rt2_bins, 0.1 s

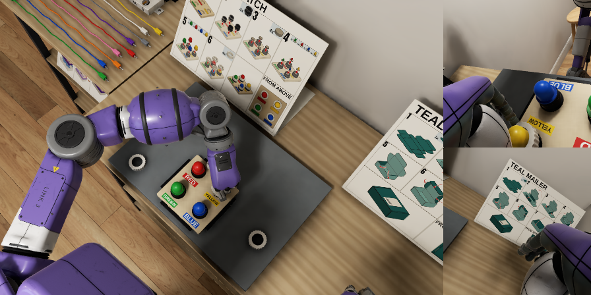R 500 -180 269, 0 0 -100, 100 0 0, 96, tips 15 -12 123, 21 106 124, 4 106 125, -13 107 122. L 544 169 69, 0 -2 -100, 43 90 -1, 24, tips 15 -19 124, 14 -72 125, 7 -45 62, -10 -43 55. Base. Camera 350 -79 987, 26 33 -91, 77 -63 0

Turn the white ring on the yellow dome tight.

0 128 128 128 128 128 128 0 128 128 128 128 128 128 128 128 128 128 128 128 128 128 128 128 128 89 232 128 128 128 128 128 128 128 128 128 128 128 128 128 128 128
